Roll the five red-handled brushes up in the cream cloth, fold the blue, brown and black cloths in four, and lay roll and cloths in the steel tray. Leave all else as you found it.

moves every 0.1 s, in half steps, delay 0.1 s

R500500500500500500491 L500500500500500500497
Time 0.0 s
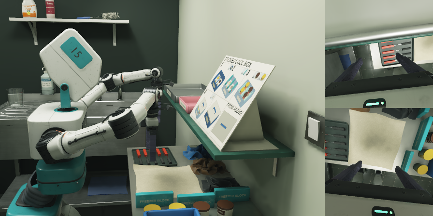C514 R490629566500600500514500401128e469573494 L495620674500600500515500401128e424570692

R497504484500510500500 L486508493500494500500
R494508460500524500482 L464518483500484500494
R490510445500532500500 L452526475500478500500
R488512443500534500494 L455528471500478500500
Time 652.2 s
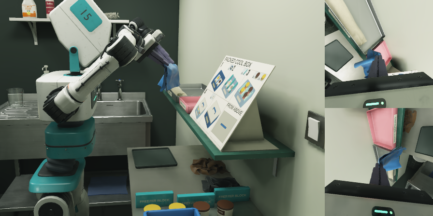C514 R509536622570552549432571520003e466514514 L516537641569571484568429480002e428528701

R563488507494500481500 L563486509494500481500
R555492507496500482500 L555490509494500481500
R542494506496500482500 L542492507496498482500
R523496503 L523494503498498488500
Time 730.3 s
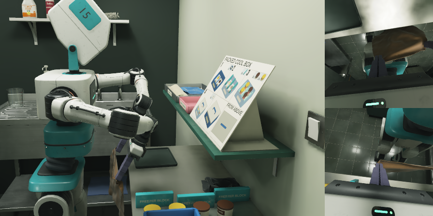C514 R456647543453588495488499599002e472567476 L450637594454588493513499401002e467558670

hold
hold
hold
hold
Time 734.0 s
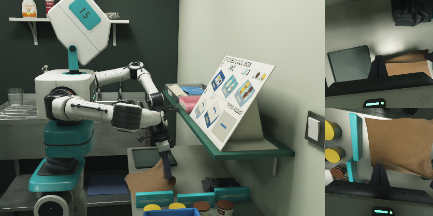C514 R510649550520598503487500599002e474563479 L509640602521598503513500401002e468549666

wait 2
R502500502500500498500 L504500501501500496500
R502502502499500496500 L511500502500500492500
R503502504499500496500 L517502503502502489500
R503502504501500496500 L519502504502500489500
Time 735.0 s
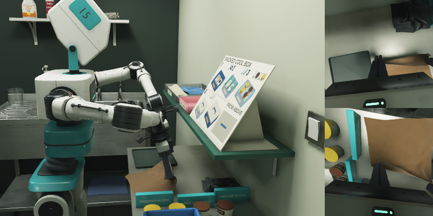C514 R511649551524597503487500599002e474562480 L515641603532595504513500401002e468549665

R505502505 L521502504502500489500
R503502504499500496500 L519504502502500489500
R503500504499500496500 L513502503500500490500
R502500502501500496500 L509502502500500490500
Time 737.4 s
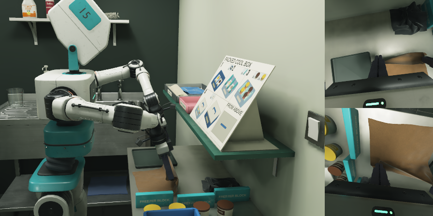C514 R512651552529596504487500599002e474563480 L513638603535594504513500401002e467547666

L462490496499500513500e496488503
R497502496 L462494494499500513500e498492502
R497504495498500502500 L462496494499500513500
R495504495 L464500495500502510500
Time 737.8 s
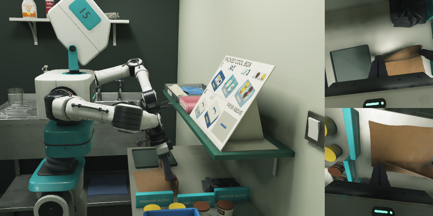C514 R512651551528596504487500599002e474563479 L505636601526596503513499401002e466545667

R493504495 L464504495
R490502492 L466506495501500504500
R486502491 L468508494
R486504493 L467512497
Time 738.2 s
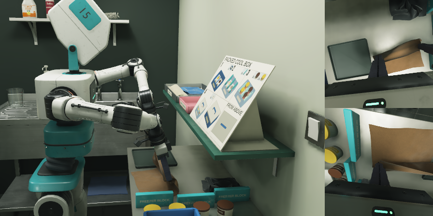C514 R509651550527596504487499599002e473564478 L497637599522597502513499401002e466545667

R486504493 L467516497500500502500
R486504493 L469516496501500504500
R486506493 L471516496
R486508493500502498500 L473518496
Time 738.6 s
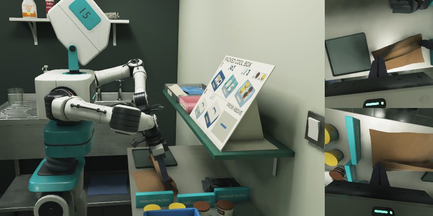C514 R507652550527596504487500599002e473564477 L491640598521598502513499401002e467546666

R488508492 L471520496
R489508494500500498500 L469524496
R489510494499500496500 L471526496
R491512494 L473528496
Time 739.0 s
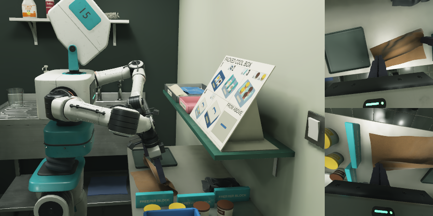C514 R504654549528596505487499599002e472565476 L485644597521598502513500401002e468548664

R491514494 L473528498500502502500
R491514496500500498500 L475528499
R493512495499500496500 L479526498
R495510495 L483524497
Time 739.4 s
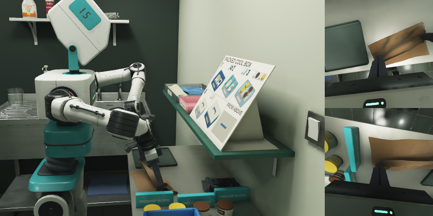C514 R501657548530595505486499599002e471567475 L480650596521598502513499401002e469552662

R495512495497502496500e503500504 L483526497
R495512495 L485526499
R495510497499502496500 L486524501e504508489
R495512497 L488522501
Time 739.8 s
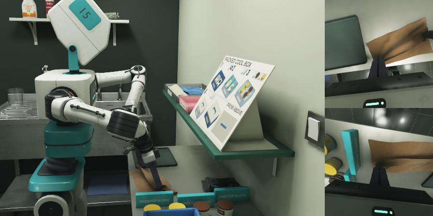C514 R500659548531595504487500599002e471568475 L477655595521598502513499401002e470554660

R497510496499500496500 L490520500
R499508496 L492518502
R499506496 L494514501
R501504496500502498500 L494510501
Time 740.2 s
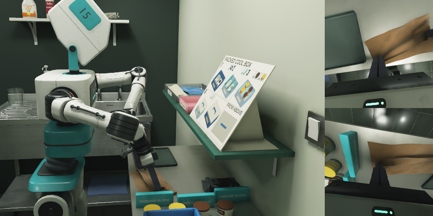C514 R499661548533594505487500599002e471569475 L476658595521598502513499401002e471556659

hold
hold
hold
R497498496498500500500 L496502501
R493498495498500502500 L494502501
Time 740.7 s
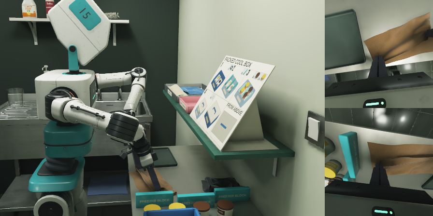C514 R498661548533594505487500599002e471570475 L475659595521598502513499401002e471557659

R489496494498502502500 L490504502500500502500
R487496495499502504500 L490504502
R484496493499500504500 L490504502
R484496493499500504500 L490504502
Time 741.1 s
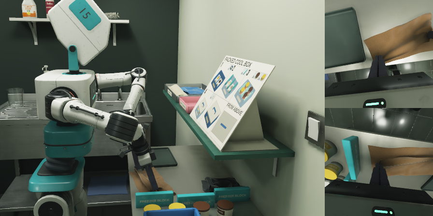C514 R495660547530595505487499599002e470569474 L474660595520598502513499401002e471557659

R484498493 L490504500501500504500
R485498495499502504500 L490506500
R485500495 L490506500
R485500495498500502500 L490506502
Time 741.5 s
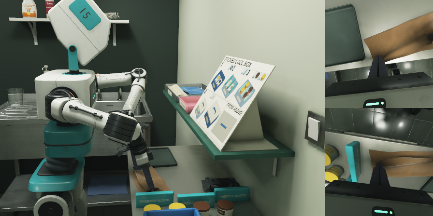C514 R491660546527596504487499599002e469569473 L472660595519598502513499401002e471558658

R485504495498500502500 L490506502
R485506495498500502500 L490506500500502502500
R485506495498500502500e500498502 L490506500
R485508495498500502500e502494502 L492508500
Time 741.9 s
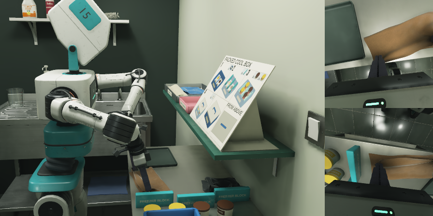C514 R488661545525597504487500599002e469570472 L471661595518598502513499401002e471559658

R487508497498500502500e500500502 L492508500
R489506498498500502500 L492506502500500502500
R491504498498500502500 L494504501
R491504498498500502500 L496504501
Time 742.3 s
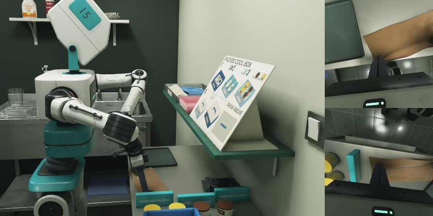C514 R485662545523597503487500599002e469570472 L469662595518598502513500401002e471559658

hold
hold
hold
R500504498499496504500 L498504500501494504500
R498506498499490506500 L496506501499488506500
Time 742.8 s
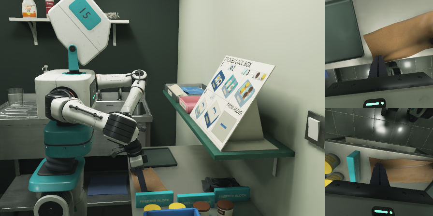C514 R484663544523597503487500599002e469570472 L469663595517598502513500401002e471560658

R498508500500486508500 L496508501499488506500
R498510500499486506500 L496510501499488506500
R496510499497486507500 L496510499499486506500
R496508501498488509510 L498506498499486506510
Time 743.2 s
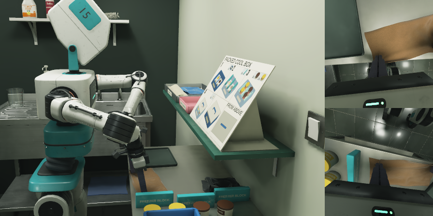C514 R484664544517598504478500598002e469569472 L468665595513599503522500402002e471562658

R498508498499492506505 L500504500498492502506
R498508498500496502508 L500502500500498500508
L498500500500500500500
R500500500500500500500
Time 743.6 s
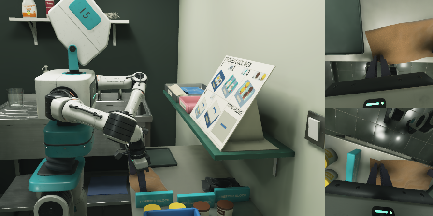C514 R483665544513599504472500596012e469569472 L467666595510599503528500404012e471563658

R500500500500500500497
hold
L500500500
hold
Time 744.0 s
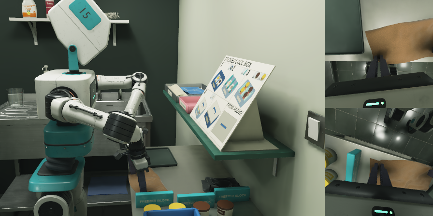C514 R483665544514599504472500596010e469569472 L467666595510599503528500404009e471563658

R500500500500500500506
hold
hold
hold
hold
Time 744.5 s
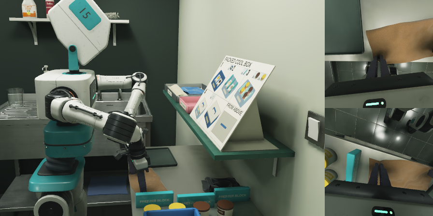C514 R483665544514599504472500596010e469569472 L467666595510599503528500404009e471563658

R500500500500500500504 L500500500500500500505
L500500502
R500500498 L498500502
R501500496 L499500504
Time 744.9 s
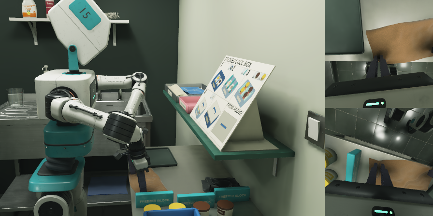C514 R483665544514599504472500596014e469569472 L467666595510599503528500404009e471563659

R502500491 L497500507
R503500487 L496500509
R503500483 L497500513
R503500483 L495500515
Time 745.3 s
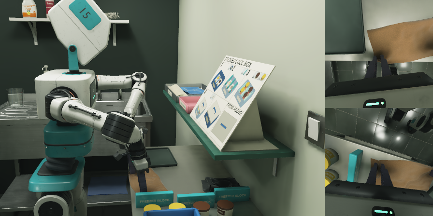C514 R484665542513599504472500596014e468569471 L467666596510599503528500404014e471563660

R505500483 L495500515
R505500483 L495500513
R505500483 L497500513
R503500487 L498500511
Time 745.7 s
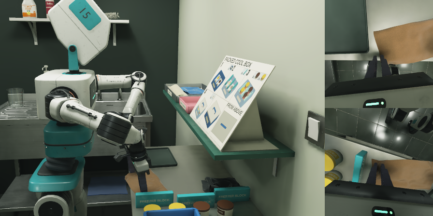C514 R485665538513599504472500596014e464568467 L465666600510599503528500404014e470562663

R502498491 L499500506
R501492496 L499494504
R500486498 L501486504
R500476500e500482500 L502476502
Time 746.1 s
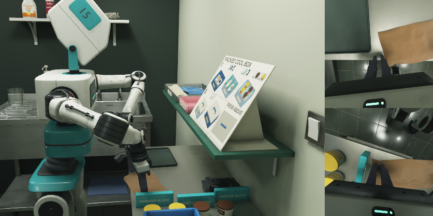C514 R485664536514599504472500596014e463568465 L465665601510599503528500404014e469561665

R498468502500500500507 L504470501500500502507
R500462510500500498500 L512464499499500504500
R499458516501500496515 L520460496497500507514
R499454527501500496500 L529458494498500509500
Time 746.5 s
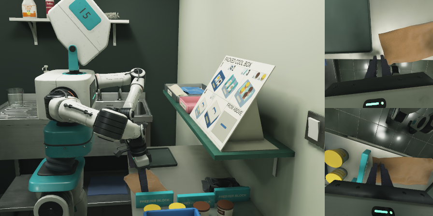C514 R485658537514599504472500596015e463564465 L467659601509600502528500404014e469558667

R499452533501500494507 L535456493498500509518
R499460533501500494500 L534460495498500509500
R499468527501500496500 L525470495498500509500
R499482515502500498500 L513482495
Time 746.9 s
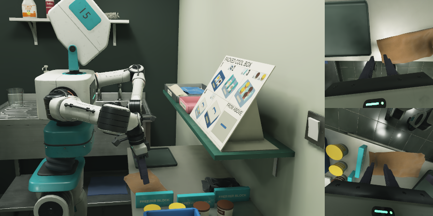C514 R485648544519598505472500596036e466561468 L473649600502600500528500404036e467553669

hold
L502500500500500500500
hold
hold
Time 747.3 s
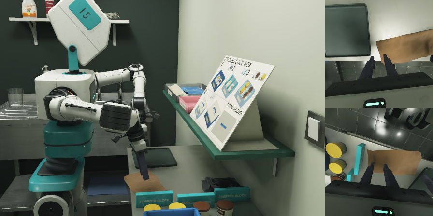C514 R485646545520598506472500596036e466560469 L475647600500600500528500404036e467553669

R497512513503498493503 L515504495499498504503
R490524529505496485504 L531508490497498507504e506508489
R485532538505496483500 L540510486498498509500
R484534542505496483506e528532537 L546512484498496509506
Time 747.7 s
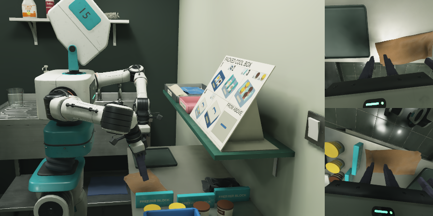C514 R484649548525597508470500596036e468562471 L479648599497600499529500404036e467554668

R486532540507496482500e524534538 L545514480498496509500
R487526535507496482500e521534534 L537514474498498509500
R490518529503496487500 L531516463497498507500
R493514524503496493500 L527518453497498505500
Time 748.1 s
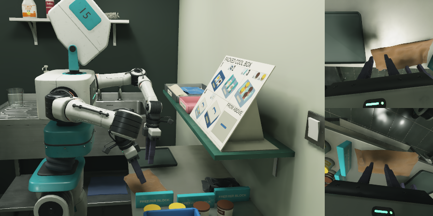C514 R481655557537592512468500595042e474570479 L488651594490599497531500405042e470558663

R494510520503498495500 L525518442496498503500
R493508518503500495500 L523522434499496504500
R493506516503498495500 L520524430499496504500
R497508513501498496500 L519522435497498505500
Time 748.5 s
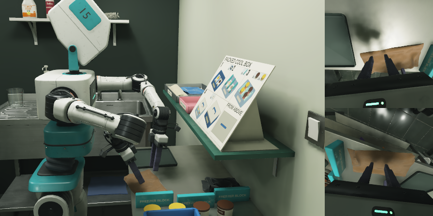C514 R479658562541590515466500594042e476574484 L493655582486599495533500406042e473565650

R496510509501498496500 L514522452496498503500
R499510506501500496500 L508522468498498502500
R498512502501500496500 L505522485
R500516500 L501522496498500500500
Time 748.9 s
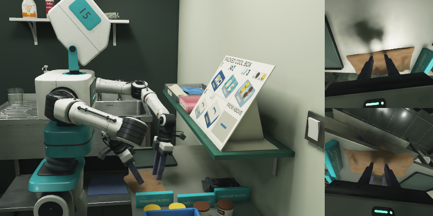C514 R478660564544588516465500594042e477578487 L496660571482598494535500406042e473571638

R500520500 L502522502
R500522500 L500520502
R500520500 L500516500
R500514500 L500512500
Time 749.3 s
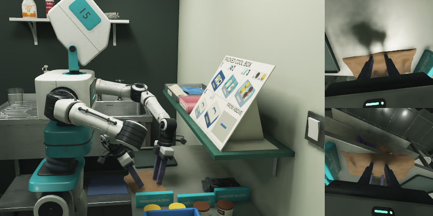C514 R478664564545588516465500594042e476581487 L497665571482598493535500406042e473574637

R500508500 L500508500
hold
hold
R500504498500500502497 L500502500500500500497
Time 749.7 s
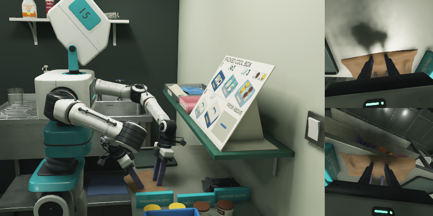C514 R478665564545588517465500594042e476582487 L497666571482598493535500406042e473575636

L500502500500500500509
L500504500
R500506500498500500509
hold
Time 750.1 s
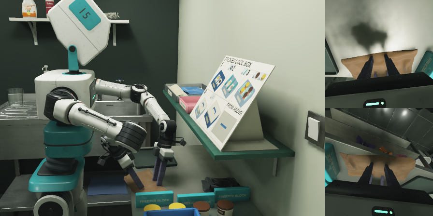C514 R478665564545588517465500594040e476582487 L497666571482598493535500406039e473575636

hold
R500506498500500502497 L500504500500500500496
hold
hold
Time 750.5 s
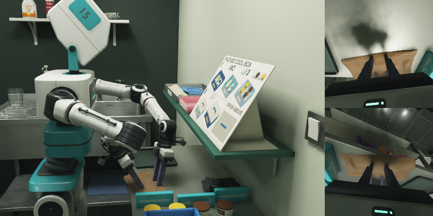C514 R478665564545588517465500594041e476582487 L497666571482598493535500406041e473575636

hold
hold
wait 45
R500506498498500500496 L500504500500500500495
Re503496505
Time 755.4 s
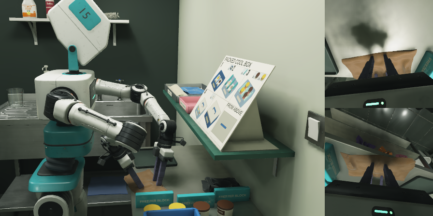C514 R478665564545588517465500594036e476582487 L497666571482598493535500406037e473575636

R500506498500500502496
hold
R500506498498500500497
R500506498498500500490
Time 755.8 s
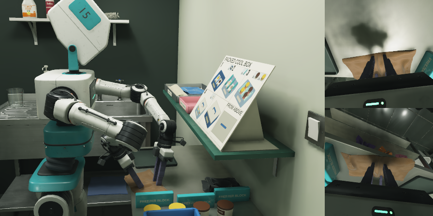C514 R478665564545588517465500594033e476581487 L497666571483598493535500406032e473575636

hold
R500506498500502502509
R500506498500502502505 L500504500500500502495
hold
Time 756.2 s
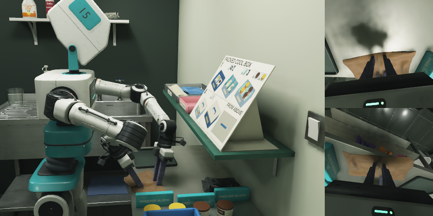C514 R478665564545588517465500594023e476581488 L497666571483598493535500406032e473575636

hold
hold
hold
hold
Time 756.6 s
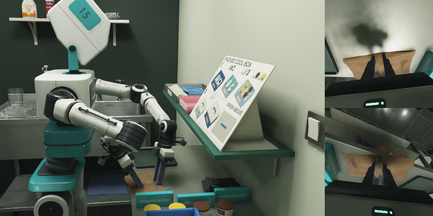C514 R478665564545588517465500594028e476581487 L497666571482598493535500406027e473575636

R500506498498500500495 L500504500500500500495
hold
hold
R500506498500500502495 L498504500500500500495
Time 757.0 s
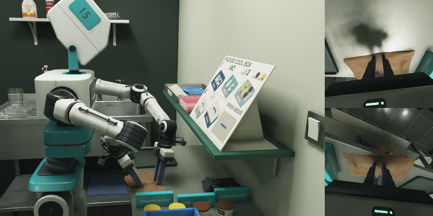C514 R478665564546587516465500594023e476581488 L497666570482598493535500406023e473575636

hold
hold
R500506498498500502495 L500504502500500500496
hold
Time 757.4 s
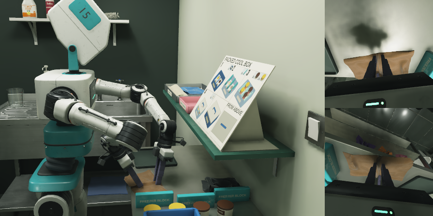C514 R478665564545588517465500594018e476581487 L497666570482598493535500406018e473575636

L500504500500500500497
hold
R500506498500500500496 L500504500500500502497
hold
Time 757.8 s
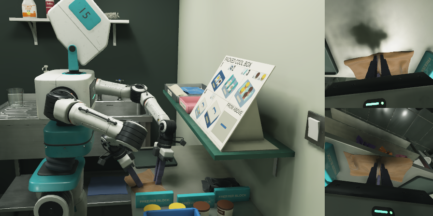C514 R478665564545588517465500594014e476581488 L497666570483598493535499406012e473575636

hold
R500506498498500502497 L498504502500500500497
hold
L500504502502500500504
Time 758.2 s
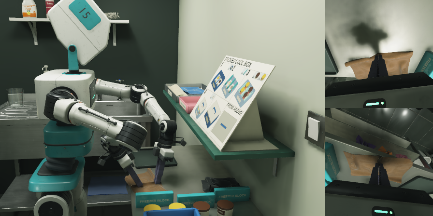C514 R478665564545588517465500594005e476581487 L497666570482598493535499406003e473575636

L500504500502500500495
hold
hold
hold
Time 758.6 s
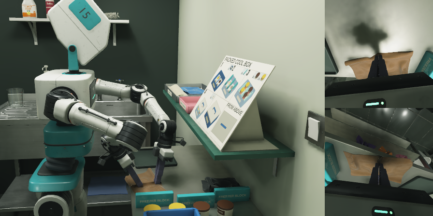C514 R478665564545588517465500594005e476581487 L497666570482598493535500406003e473575636

hold
hold
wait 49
R498500500 L500498502
R498490502 L499488506
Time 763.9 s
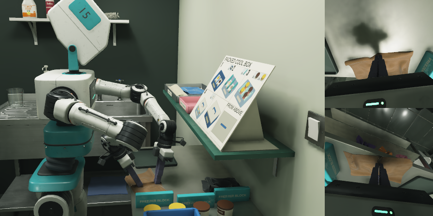C514 R478665564545588517465500594005e476581487 L497666570482598493535500406002e473575636

R499484504500500500495 L499482506
R499480504 L499478506
R499478506 L499478506
R499478506 L501480506
